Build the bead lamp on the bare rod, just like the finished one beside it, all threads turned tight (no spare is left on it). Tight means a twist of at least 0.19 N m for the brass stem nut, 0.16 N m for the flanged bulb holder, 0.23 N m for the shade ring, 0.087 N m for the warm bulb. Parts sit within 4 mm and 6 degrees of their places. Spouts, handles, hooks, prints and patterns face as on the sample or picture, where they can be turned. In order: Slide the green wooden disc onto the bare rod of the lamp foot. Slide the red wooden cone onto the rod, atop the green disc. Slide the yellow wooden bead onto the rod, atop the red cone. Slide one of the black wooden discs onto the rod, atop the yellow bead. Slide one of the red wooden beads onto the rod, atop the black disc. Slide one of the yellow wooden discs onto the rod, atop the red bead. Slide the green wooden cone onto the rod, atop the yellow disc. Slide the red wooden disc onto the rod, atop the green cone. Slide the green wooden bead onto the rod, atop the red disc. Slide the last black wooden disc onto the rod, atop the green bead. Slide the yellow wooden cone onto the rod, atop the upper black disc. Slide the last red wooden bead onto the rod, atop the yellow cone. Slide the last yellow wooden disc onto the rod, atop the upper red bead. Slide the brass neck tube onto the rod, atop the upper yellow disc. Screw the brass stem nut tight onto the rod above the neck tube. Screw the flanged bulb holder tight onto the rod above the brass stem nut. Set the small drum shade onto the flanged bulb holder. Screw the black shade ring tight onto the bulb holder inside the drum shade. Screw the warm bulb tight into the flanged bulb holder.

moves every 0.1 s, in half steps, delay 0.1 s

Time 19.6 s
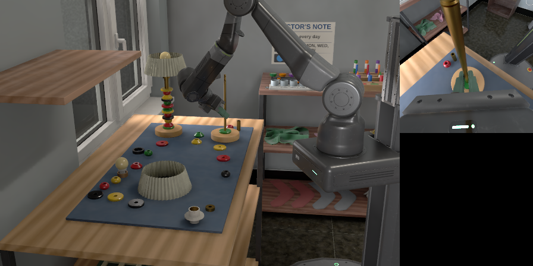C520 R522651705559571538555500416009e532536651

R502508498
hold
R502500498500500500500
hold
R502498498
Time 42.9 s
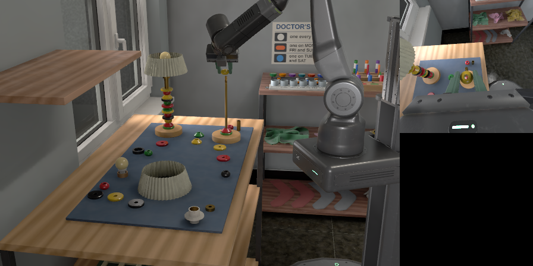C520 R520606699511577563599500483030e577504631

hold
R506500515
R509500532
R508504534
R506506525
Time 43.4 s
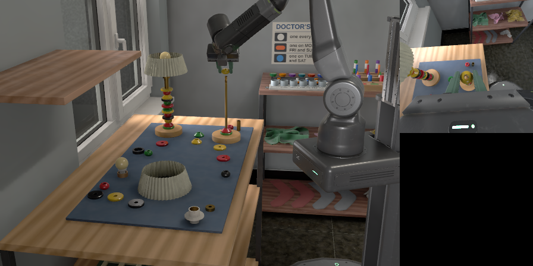C520 R521606704511577563599500483030e577504633

R504508513
R502512502
R502514498
R502520498
R500538498
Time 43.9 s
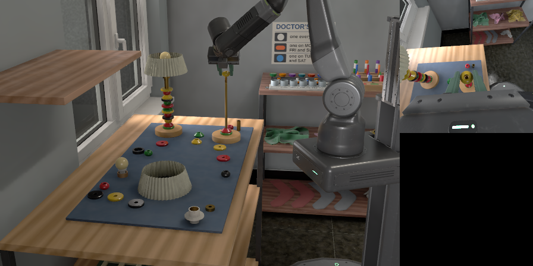C520 R521611706511577563599500483030e574506635

R500558498
R500576498502498498500
R502590498506498499500
R502598498506500501500
R501598496504500501500
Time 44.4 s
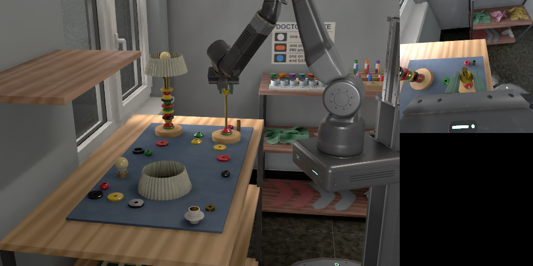C520 R521632706511574566599500483030e558514642

R501596496
R503594496502500500500
R503584496
R501572496
R500548498
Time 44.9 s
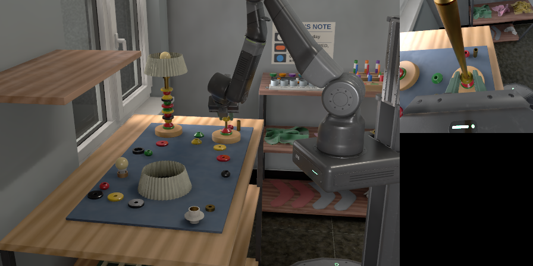C520 R521657706512573567599500483030e541529653

R502526498498500500513
R502508498
hold
hold
R500498498
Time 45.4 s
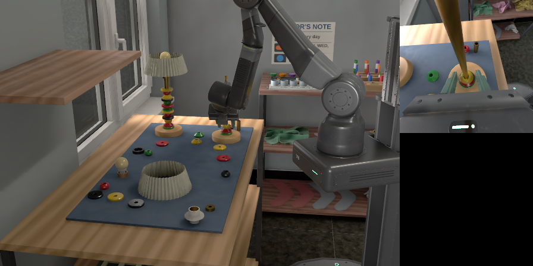C520 R521661706512573567599500483043e538531654

hold
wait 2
R499492480
R495486459502498500523
R481482432
R468484413500498500500
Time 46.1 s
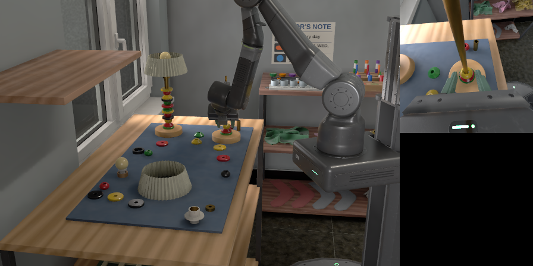C520 R519658697511573567599500484043e537529647

R455486405500496500500
R449490406
R449494408
R449496408
R451494408
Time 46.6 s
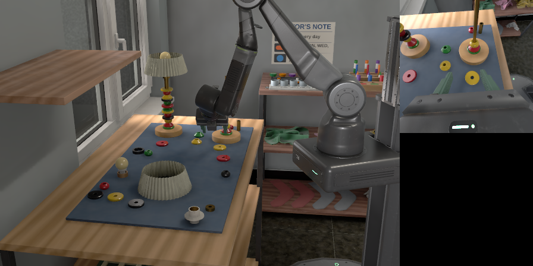C520 R506656674510573568599500486066e533530624

R451492407
R453492407
R455492405502502500500
R455492405
R455490405500502500500
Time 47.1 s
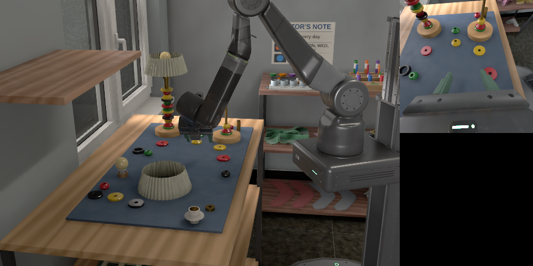C520 R491654645510572568599500485066e531533604

R459490406
R459490404500504500500
R461490404
R461492404500504500500
R461492404500504500500
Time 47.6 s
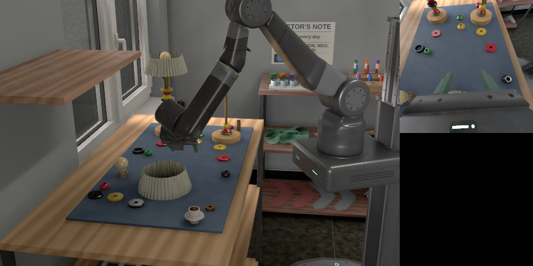C520 R480652618513572568598500482066e530539589

R462492402500504500500
R464494403
R461496404
R457500408
R455508409502498500500
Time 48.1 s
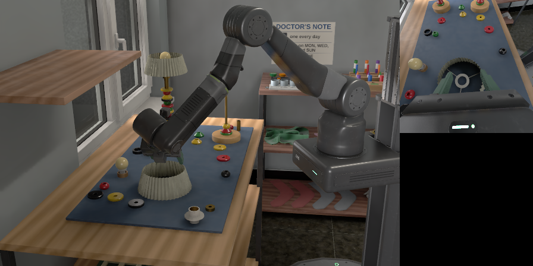C520 R470650594514572568598500480066e528551575

R447522418502492500500
R439536431500486500500
R436546457500482500500
R440548482500480502500
R458538497500484502500
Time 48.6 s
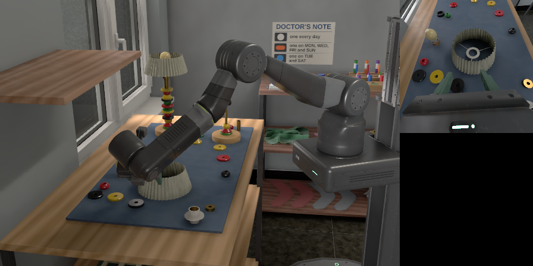C520 R454659575507571570600499491066e522573565

R475524504500490500500
R487510504
R497502504500498502500
hold
hold
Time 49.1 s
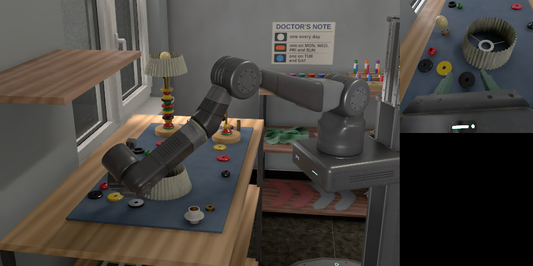C520 R448664575502571571600500497066e521577565

hold
hold
hold
R501498504
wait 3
R500518502
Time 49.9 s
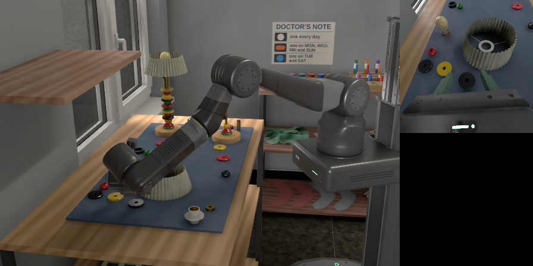C520 R448664575502571571600500497066e520577565

R497536504
R499536504
R502526502
R502514500
hold
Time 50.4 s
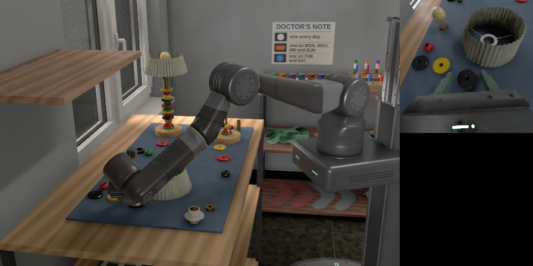C520 R448672575502571571600500497066e519583564

hold
R502498502500500500475
hold
R502498502
hold
hold
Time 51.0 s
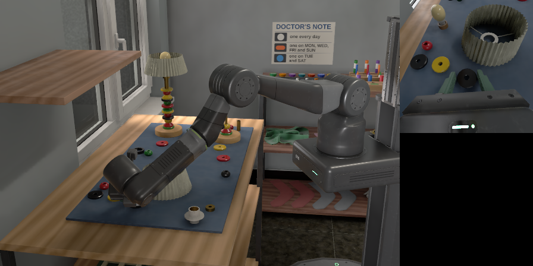C520 R448672575502571571600500497047e519583564

hold
R502498502500500500493
R502498502500500500504
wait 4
R502476502
R503450505500498500500
R506422513
R512404526
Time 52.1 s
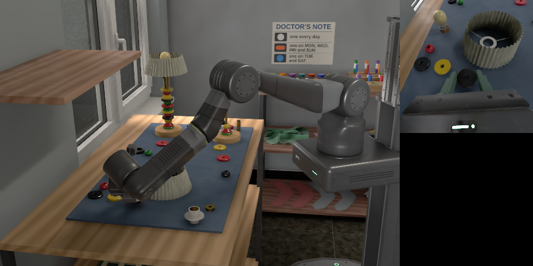C520 R448662576501571571600500498047e521575566

R520402548
R527412565
R534426577500504500500
R539438584500506500500
R544448591500506500500
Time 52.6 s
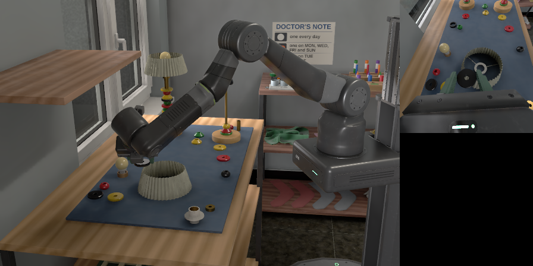C520 R455642592502571570600500497047e528549578

R547454595500506500500
R549458595500508500500
R549462593500508498500
R551466594502506498500
R551466594502506500500
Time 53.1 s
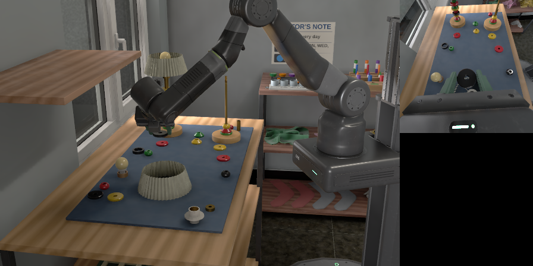C520 R469629620507571570600500490047e536532593

R553466594500506500500
R555468593500504500500
R557470593500502500500
R558470591
R558470591
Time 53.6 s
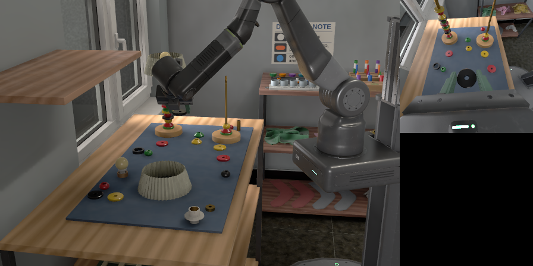C520 R484621646509571570599500487047e547519608

R560470589
R562472590500498500500
R562472588502496500500
R563472586502494500500
R565472586500492500500
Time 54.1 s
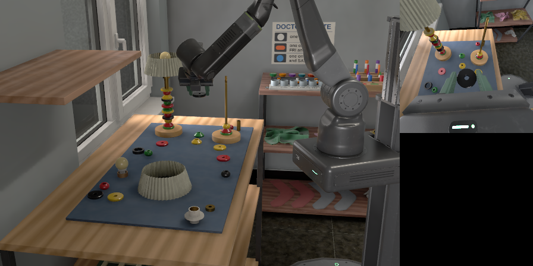C520 R499614669508571570599500489047e562509621

R567472586500490500500
R567472582502488500500
R563474573502486500500
R556478564500488500500
R539484545500490500500
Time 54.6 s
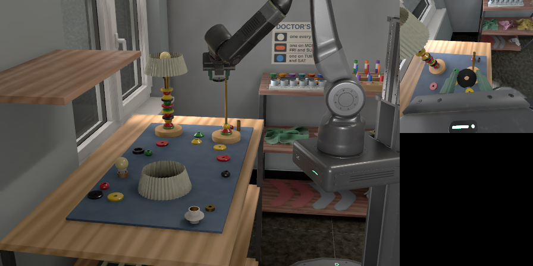C520 R518607693499571570600500501047e580503628

R524490526
R510494510502498500500
R504498503
hold
hold
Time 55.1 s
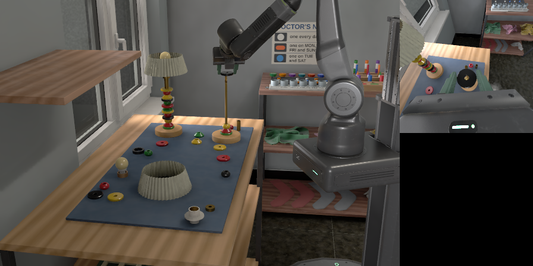C520 R521605697497571571600500504047e584502629

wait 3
R501500496
hold
hold
R500498498
hold
R500498502
R500500522
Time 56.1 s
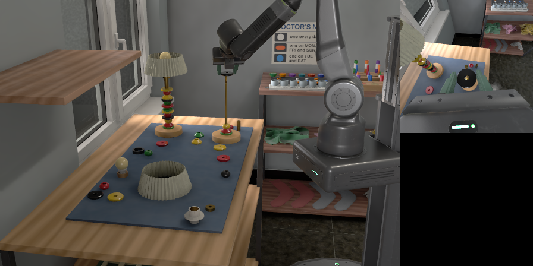C520 R521605697497571571600500504047e583502629

R499502542
R499506544
R500506535
R501508518
R501512504
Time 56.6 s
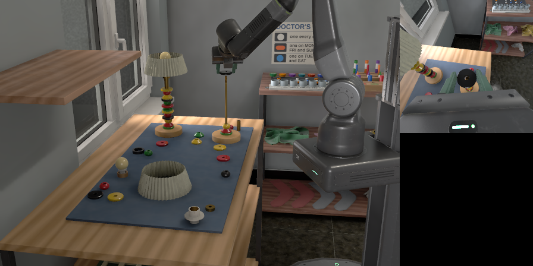C520 R520607706497571571600500504047e580504633

R500518498
R500524498
R500548498
R502574498
R502592498
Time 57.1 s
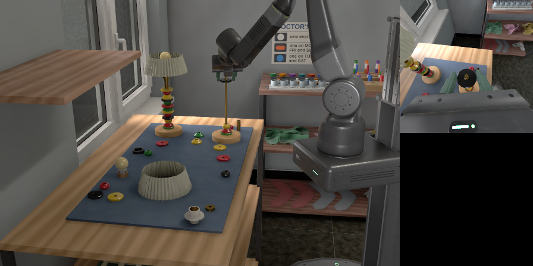C520 R520621706497570571600500504047e572507638

R500602498
R500606498
R500604498
R500596498
R502582498
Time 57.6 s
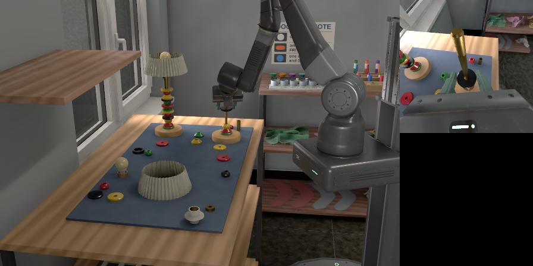C520 R520647706497570571600500504047e551521653

R502556498
R500530498500498500512
R500510498
R502502498
R502498498
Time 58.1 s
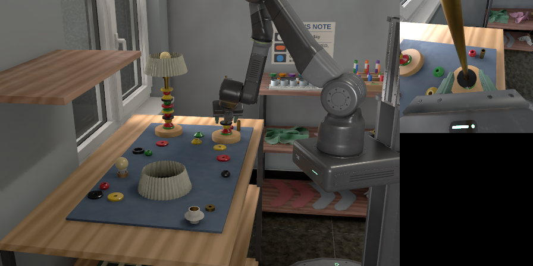C520 R520656706497571571600500505059e545527658

hold
hold
hold
R501492480
R500488462500500500491
R489486447
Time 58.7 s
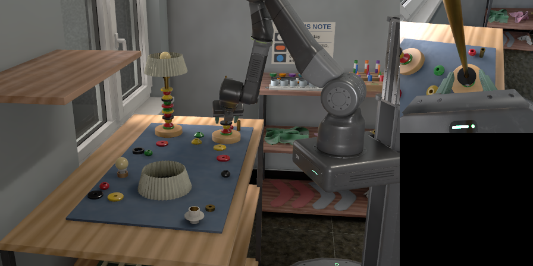C520 R520654701497571571600500505059e545526654

R471490442500498500500
R448492436500496500500
R430492433
R423492430500498500500
R423490430
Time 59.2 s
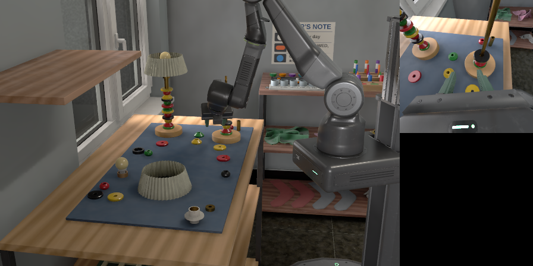C520 R505652685495571571600500507050e538526636

R422486432
R422486432
R422484434
R422484434
R422484434
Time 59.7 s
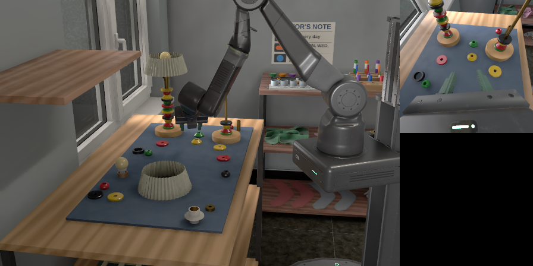C520 R480648664495571571600500507050e532530619

R424484434
R424484434
R422484434
R424488432500502500500
R424492432
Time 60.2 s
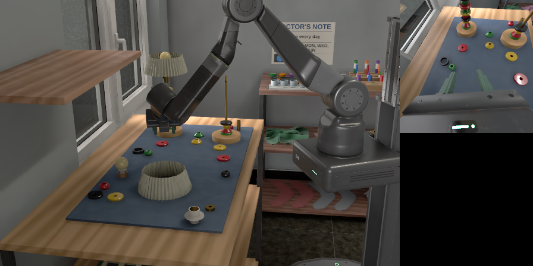C520 R461645647496571571600499506050e526538607

R425498430500502502500
R427502431
R429510429500502500500
R431518427
R433528428
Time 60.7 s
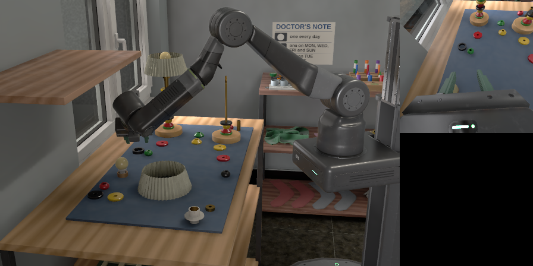C520 R440647628498571571600499504050e517555596

R435534428500500502500
R441542431
R445546432
R451546439
R458542448
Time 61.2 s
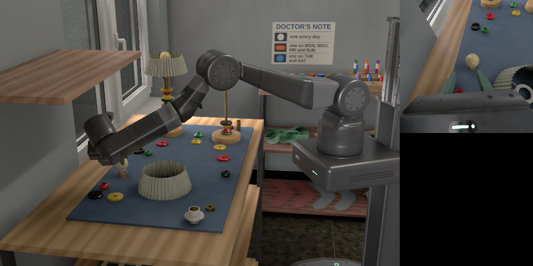C520 R423660607498571571600499504050e509584585

R471530465
R485518479
R495504491
hold
R502498502
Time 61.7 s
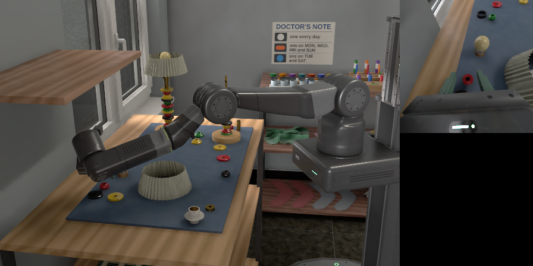C520 R419664603497571571600500504050e507600582

hold
hold
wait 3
R504498503
hold
R504496503
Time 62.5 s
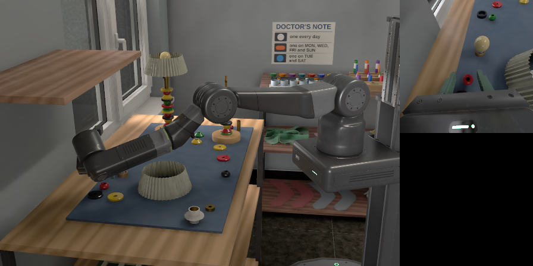C520 R419664603497571571600500504050e507599582

hold
hold
R504518501
R506534501
R506536501
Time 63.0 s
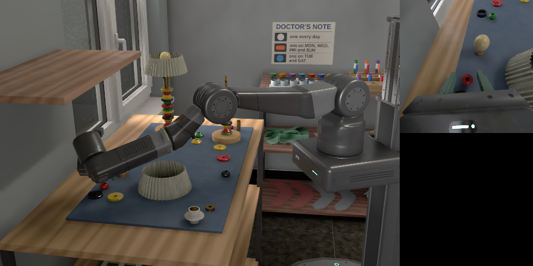C520 R420668603497571571600500504050e507601582

R504526501
R502514500
hold
hold
R502496502500500500476
